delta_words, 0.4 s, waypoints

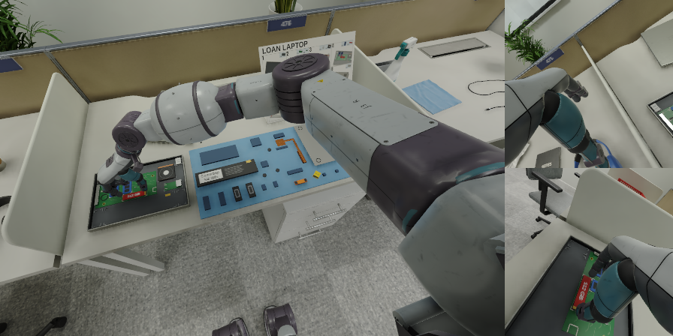R -414 637 312, 4 100 -8, -97 1 -26, 38, tips 21 18 153, 22 98 154, 9 54 92. L -706 411 271, 0 100 0, 29 0 -96, 119, tips 21 13 152, 30 -130 154, 6 -130 154. Base. Head -17 58. Camera 1433, 0 85 53, 100 0 0

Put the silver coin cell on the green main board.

R right 24 up 5 away 4 tipaway 0t500500500i500500500m500500500 L right 1 tipaway 0 B500500500
